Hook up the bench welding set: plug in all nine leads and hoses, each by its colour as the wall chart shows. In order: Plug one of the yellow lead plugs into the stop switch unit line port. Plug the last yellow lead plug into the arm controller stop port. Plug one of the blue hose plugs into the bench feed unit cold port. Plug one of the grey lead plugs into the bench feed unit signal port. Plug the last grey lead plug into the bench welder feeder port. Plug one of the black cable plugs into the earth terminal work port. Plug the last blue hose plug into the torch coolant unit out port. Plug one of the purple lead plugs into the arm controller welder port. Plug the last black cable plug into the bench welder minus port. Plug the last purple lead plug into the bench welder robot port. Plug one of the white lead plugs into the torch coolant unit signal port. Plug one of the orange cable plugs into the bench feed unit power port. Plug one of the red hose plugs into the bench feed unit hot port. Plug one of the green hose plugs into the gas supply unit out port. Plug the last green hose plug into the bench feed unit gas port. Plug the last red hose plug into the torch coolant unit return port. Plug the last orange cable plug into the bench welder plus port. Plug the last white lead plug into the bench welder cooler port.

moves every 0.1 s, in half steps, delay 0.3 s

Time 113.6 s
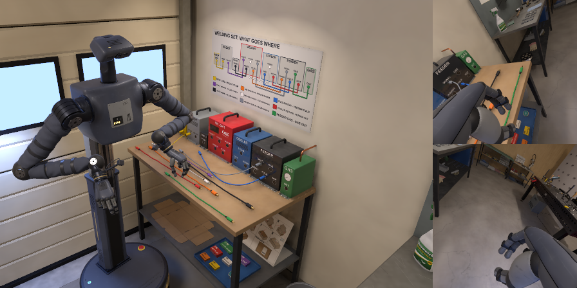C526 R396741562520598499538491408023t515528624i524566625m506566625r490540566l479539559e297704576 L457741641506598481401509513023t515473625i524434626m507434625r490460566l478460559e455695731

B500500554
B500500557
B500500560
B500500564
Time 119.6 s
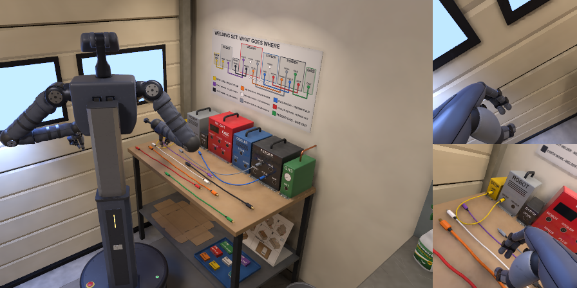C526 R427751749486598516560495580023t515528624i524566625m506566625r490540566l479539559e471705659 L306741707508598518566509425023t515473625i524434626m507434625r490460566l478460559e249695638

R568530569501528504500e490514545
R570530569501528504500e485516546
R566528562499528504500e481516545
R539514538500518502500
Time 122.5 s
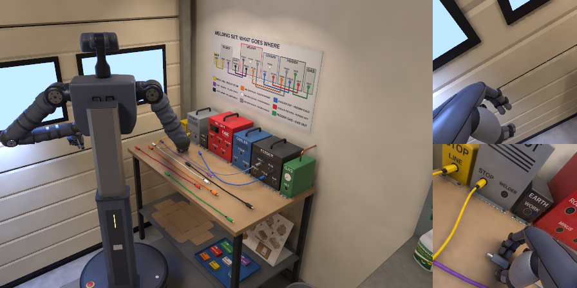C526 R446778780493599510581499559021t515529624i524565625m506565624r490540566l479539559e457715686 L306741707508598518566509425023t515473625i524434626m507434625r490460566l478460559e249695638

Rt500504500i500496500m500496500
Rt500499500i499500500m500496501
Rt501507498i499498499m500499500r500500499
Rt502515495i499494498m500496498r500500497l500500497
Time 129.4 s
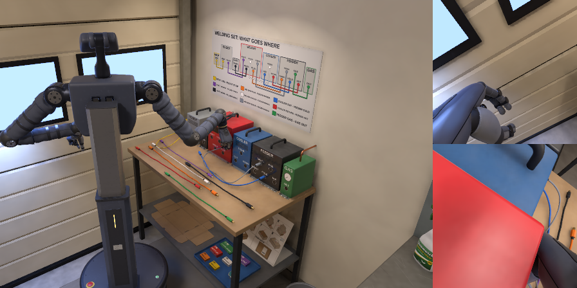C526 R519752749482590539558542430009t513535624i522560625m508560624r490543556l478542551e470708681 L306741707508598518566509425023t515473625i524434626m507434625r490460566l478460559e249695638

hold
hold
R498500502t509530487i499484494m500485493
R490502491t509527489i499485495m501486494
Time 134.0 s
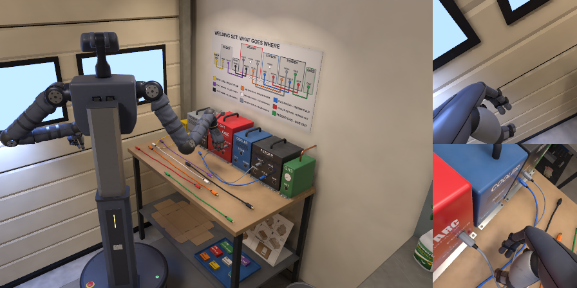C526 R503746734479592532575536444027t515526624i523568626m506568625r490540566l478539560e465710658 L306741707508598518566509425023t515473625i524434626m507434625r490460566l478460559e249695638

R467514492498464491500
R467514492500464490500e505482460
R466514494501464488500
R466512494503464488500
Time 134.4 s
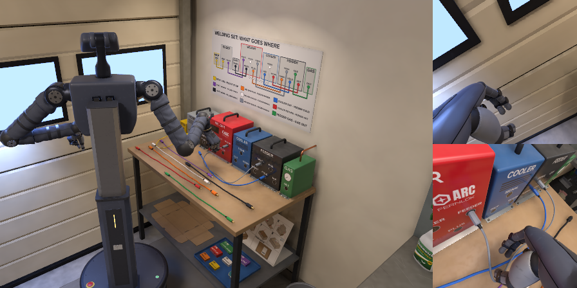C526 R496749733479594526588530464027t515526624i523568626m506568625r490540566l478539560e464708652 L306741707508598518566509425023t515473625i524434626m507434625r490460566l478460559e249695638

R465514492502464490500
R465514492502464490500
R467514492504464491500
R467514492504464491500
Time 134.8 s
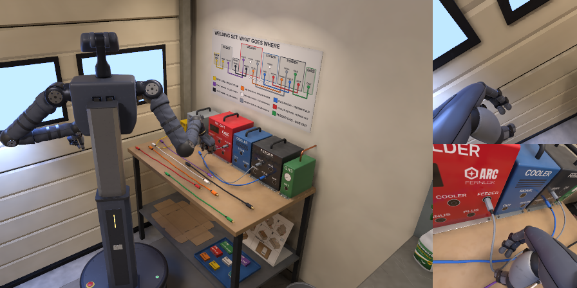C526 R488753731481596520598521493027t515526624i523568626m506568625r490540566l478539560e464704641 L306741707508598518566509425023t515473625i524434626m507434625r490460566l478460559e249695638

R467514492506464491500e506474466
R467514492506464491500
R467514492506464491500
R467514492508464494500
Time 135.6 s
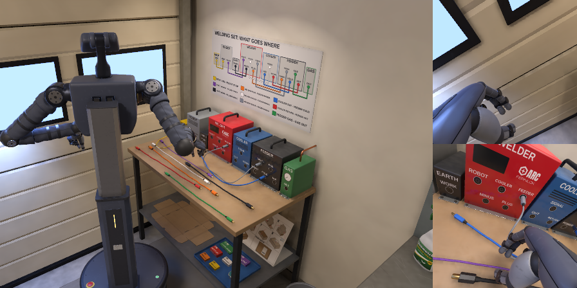C526 R473759728484597517588506548027t515526624i523568626m506568625r490540566l478539560e465694628 L306741707508598518566509425023t515473625i524434626m507434625r490460566l478460559e249695638

Re507490497
R500500500502500500500
hold
hold
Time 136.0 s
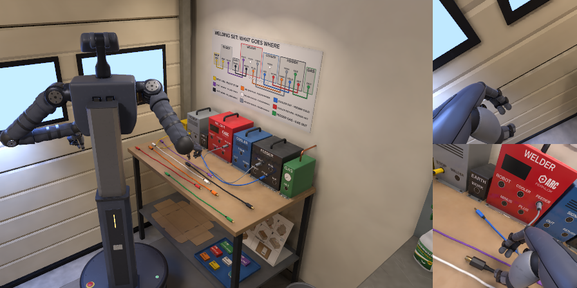C526 R468761727484597518576500565027t515526624i523568626m506568625r490540566l478539560e466690625 L306741707508598518566509425023t515473625i524434626m507434625r490460566l478460559e249695638

hold
hold
R502500500
hold
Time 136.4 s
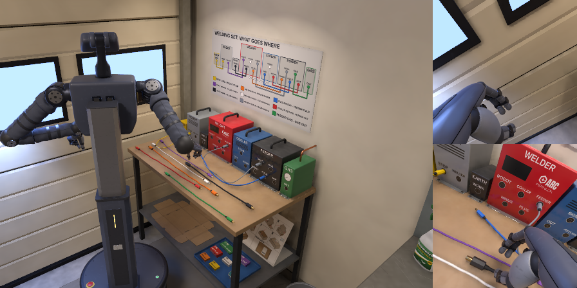C526 R468761727484597519577500564027t515526624i523568626m506568625r490540566l478539560e466690625 L306741707508598518566509425023t515473625i524434626m507434625r490460566l478460559e249695638

R502500502
hold
R500500500
hold
R487514513495500497500
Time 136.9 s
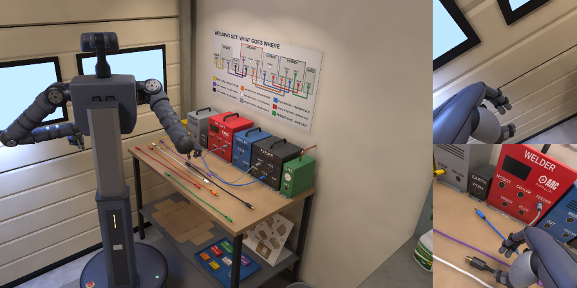C526 R468761727484597519577500564027t515526624i523568626m506568625r490540566l478539560e466691625 L306741707508598518566509425023t515473625i524434626m507434625r490460566l478460559e249695638

R467536538484500488500
R463554543483500486500e480568567
R477562528492500492500e481546545
R494558509497500497500
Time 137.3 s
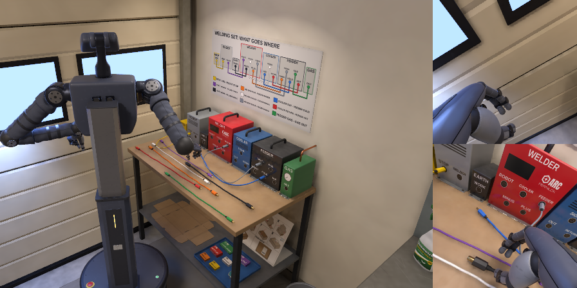C526 R466764729487598516577500564027t515526624i523568626m506568625r490540566l478539560e466692627 L306741707508598518566509425023t515473625i524434626m507434625r490460566l478460559e249695638

R498544498
R500526498
R500512500
Rt501501500
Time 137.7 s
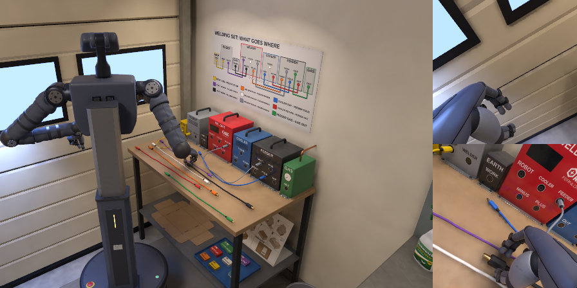C526 R462777734492599509577500564027t515526624i523568626m506568625r490540566l478539560e461704637 L306741707508598518566509425023t515473625i524434626m507434625r490460566l478460559e249695638

hold
Rt501501500
Rt501505500i500494500m500495500
hold
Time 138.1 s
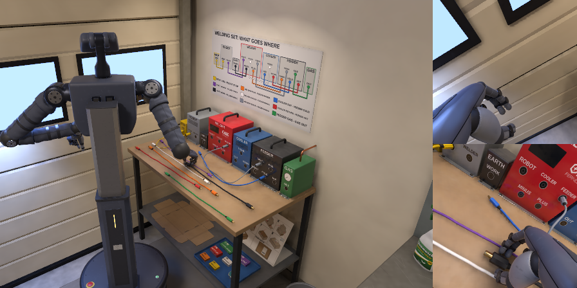C526 R462778734492599509577501564027t514525624i523568626m506568625r490540566l478539560e460704638 L306741707508598518566509425023t515473625i524434626m507434625r490460566l478460559e249695638

Rt501505500i500494500m500495500
Rt500505500i500494500m500496500
Rt500499500i500494500m500496501
Rt500501500i500498500m500501501
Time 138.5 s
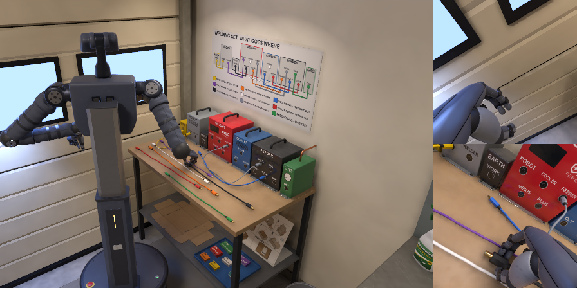C526 R463778734492599509577500564018t515529624i523562626m506563625r490540566l478539560e460705638 L306741707508598518566509425023t515473625i524434626m507434625r490460566l478460559e249695638

Rt501509498i499495498m500499499r500500499l501500499
Rt502518495i499493497m500496498r500500497l501500497
Rt503522493i498490496m499492497
Rr500500497l501500497
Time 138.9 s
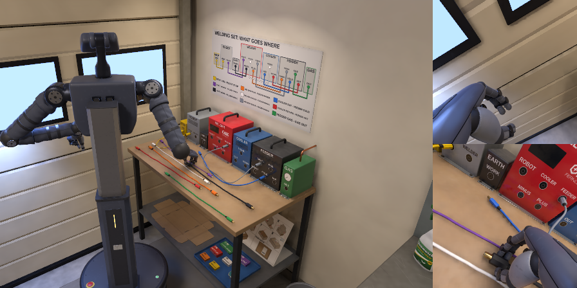C526 R463778734493599509577500564017t515529625i524560626m506561625r490540566l479539560e460705638 L306741707508598518566509425023t515473625i524434626m507434625r490460566l478460559e249695638

Ri498488496m499491497r500500497l501500497
Rm500492497r500500497
Rr500500497l500500498
hold
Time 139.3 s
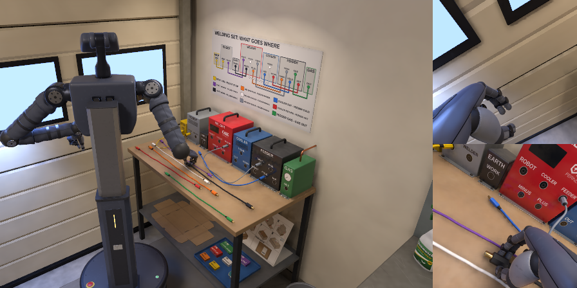C526 R462778734492599509577500564014t514531624i523560626m506560624r490540562l480539556e460705638 L306741707508598518566509425023t515473625i524434626m507434625r490460566l478460559e249695638

Rt502520493r500501497l500501498
R498492498
R498474498
R492450500r499501499l500501499
R478430497
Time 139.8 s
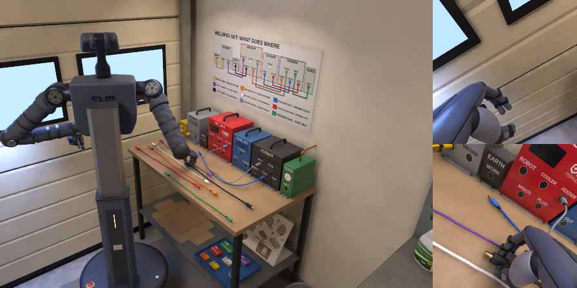C526 R462778734492599509577500564014t515531624i524559626m506560624r491540558l479540553e460704637 L306741707508598518566509425023t515473625i524434626m507434625r490460566l478460559e249695638

R454426494e499492487
R428434490r500501499l500501499e483504492
R415442495500506502500e458526503
R408448506497516503500e435548522
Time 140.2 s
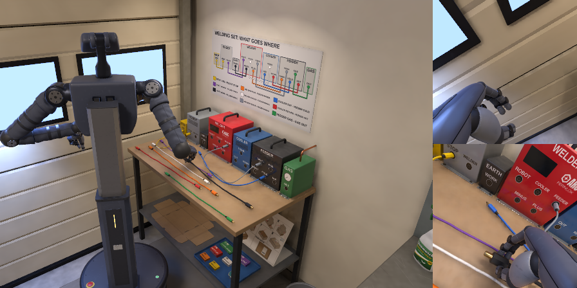C526 R460769734492599509577500564014t514531624i524559626m507561625r490541557l479541552e461703635 L306741707508598518566509425023t515473625i524434626m507434625r490460566l478460559e249695638

R414458515495524505500e422558544
R427468524494530507500e436556563
R440476527494534509500e463546580
R458482529494536509500e475538582
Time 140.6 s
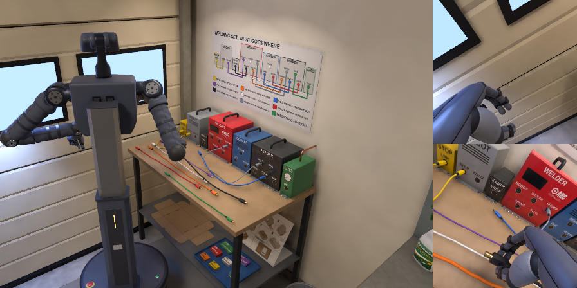C526 R440754733491599509582502558014t514531624i524559626m507561625r490542556l478542551e448711639 L306741707508598518566509425023t515473625i524434626m507434625r490460566l478460559e249695638

R476488533495536511500e465532574
R488490534495534511500t504520494m499491496r500501500
R496492534496534509500
R504496536498536510500
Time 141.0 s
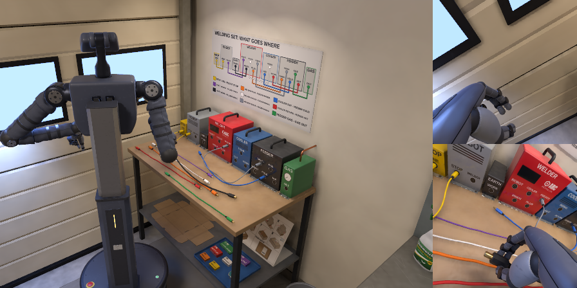C526 R429749739487599509593509534014t514531624i524559626m507561625r490542556l478542551e440720655 L306741707508598518566509425023t515473625i524434626m507434625r490460566l478460559e249695638

R512498536499536512500
R521500536499534512500
R526500537500534510500
R530500538500534510500
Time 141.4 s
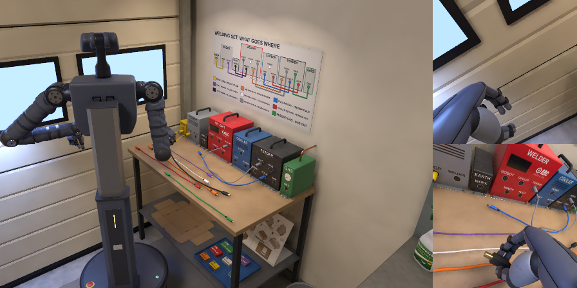C526 R428748746482598510598517511014t514531624i524559626m506561625r490543556l478542551e432723664 L306741707508598518566509425023t515473625i524434626m507434625r490460566l478460559e249695638

R532502538502534511500e486500550
R534504539502534509500e491498549
R536504539504536509500t505520493e489496549
R538506540504536509500
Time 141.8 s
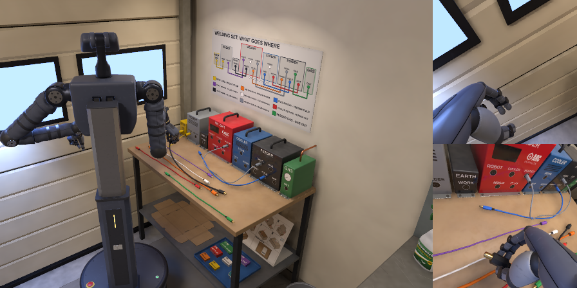C526 R434748755476596516595527483014t514531624i524559626m506561625r490543556l478542551e425724678 L306741707508598518566509425023t515473625i524434626m507434625r490460566l478460559e249695638

R540512540504534509500
R544516543504534509500
R547524548506536508500
R554534551506536508500
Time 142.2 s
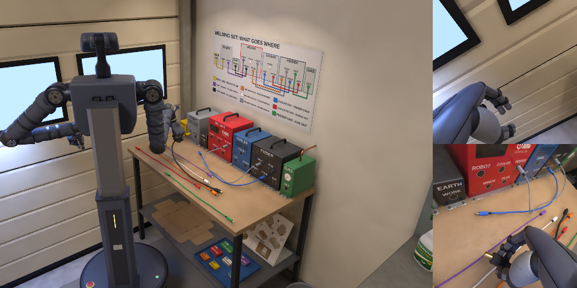C526 R442749764475593526585534459014t514531624i524559626m506561625r490543556l478542551e422723689 L306741707508598518566509425023t515473625i524434626m507434625r490460566l478460559e249695638

R558546552505532505500
R560558553502526502500
R558564550502520500500
R553564545500516498500
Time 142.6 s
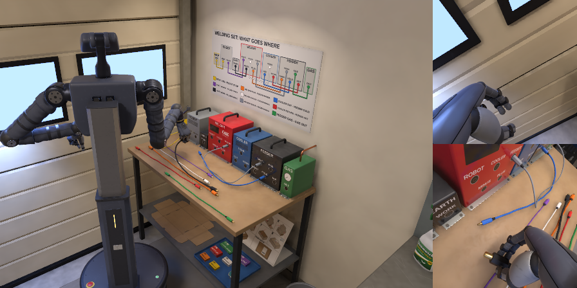C526 R454756776477590536568542440014t514531624i524559626m506561625r490543556l478542551e423720701 L306741707508598518566509425023t515473625i524434626m507434625r490460566l478460559e249695638

R538548531500510498500
R520520513
hold
R500498498
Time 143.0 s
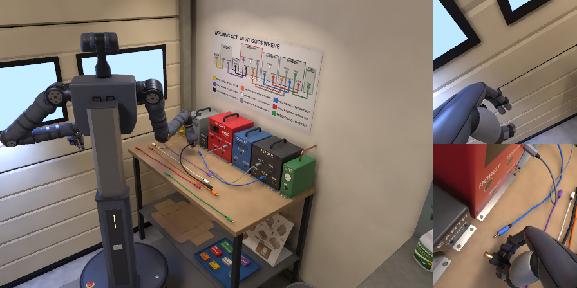C526 R466770786481590539559542431014t514531624i524559626m506561625r490543556l478542551e428715711 L306741707508598518566509425023t515473625i524434626m507434625r490460566l478460559e249695638

hold
R505500505500502500500
R525502518497508503500
R540502530495512505500t506520493m499490495
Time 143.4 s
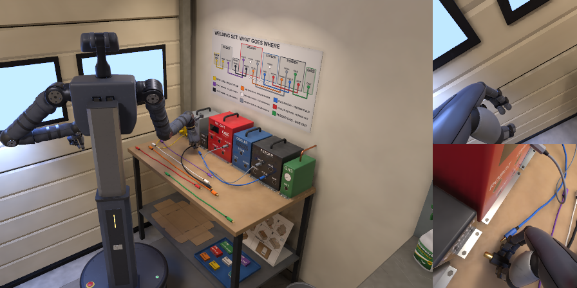C526 R467771787482590540559542431014t514531624i524559626m506561625r490543556l478542551e429715711 L306741707508598518566509425023t515473625i524434626m507434625r490460566l478460559e249695638

R537502527497508503500
R524500520 L500500500
R514498511
R509496506
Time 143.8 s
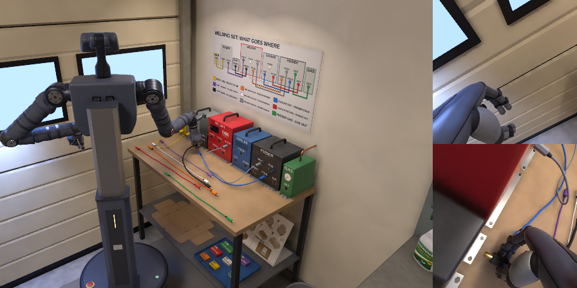C526 R472771791482590539554542427014t514531624i524559626m506561625r490543556l478542551e432711717 L306741707508598518566509425023t515473625i524434626m507434625r490460566l478460559e249695638

R507498506
R508500508
R510500509
R512498509
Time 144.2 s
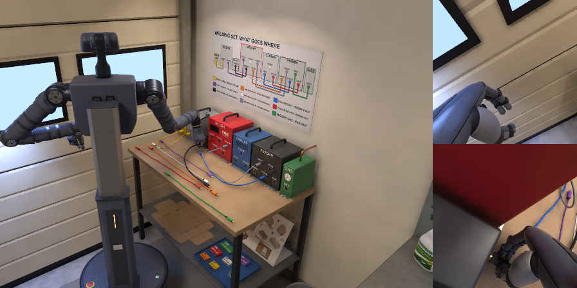C526 R476771794482590539553542427014t515531624i524559626m506560624r490543556l478542551e436708721 L306741707508598518566509425023t515473625i524434626m507434625r490460566l478460559e249695638

R512498509
hold
hold
R500498500
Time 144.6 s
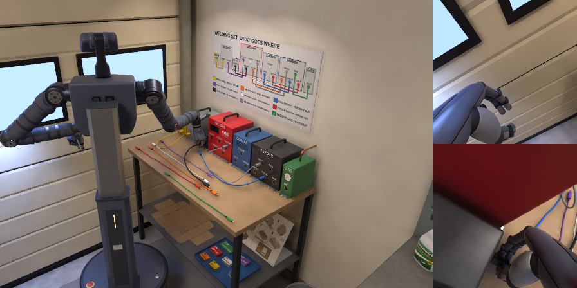C526 R476771794482590539553542426014t514531624i524559626m505560624r490543556l478542551e437706723 L306741707508598518566509425023t515473625i524434626m507434625r490460566l478460559e249695638

R486498489
R462500467e473534457
R443500452e464542442
R459498464t504520493m500492496
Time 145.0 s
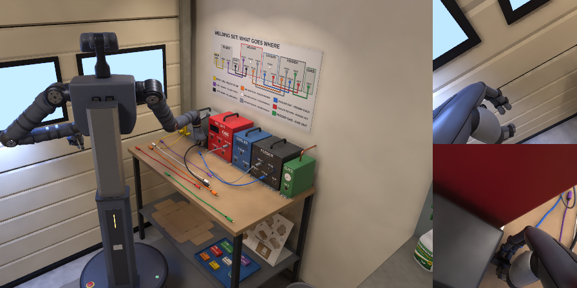C526 R476771794482590539553542427014t515531624i524559626m505560624r490543556l478542551e435708721 L306741707508598518566509425023t515473625i524434626m507434625r490460566l478460559e249695638

R482498488
hold
hold
R504502499
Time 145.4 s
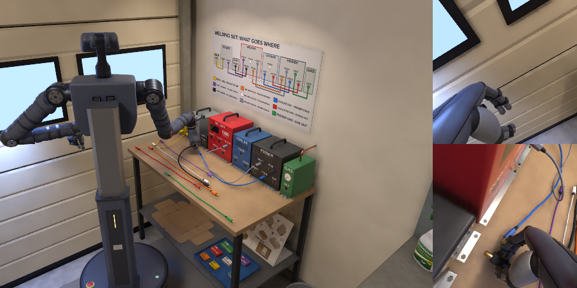C526 R467771786483590540553542427014t515531624i524560626m506560624r490543556l478542551e430714713 L306741707508598518566509425023t515473625i524434626m507434625r490460566l478460559e249695638

hold
R500498498
R515500514502496498500
R536504531503490495500
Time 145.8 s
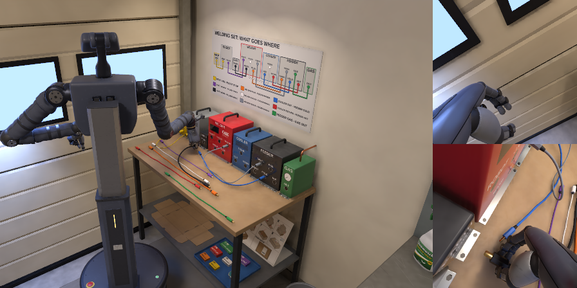C526 R467771787482590539553542427014t515531624i524560626m506560624r490543556l478542551e430714713 L306741708508598518566509425023t515473625i524434626m507434625r490460566l478460559e249695638

R540504532503490495500
R530500523
R517498514
R510496509
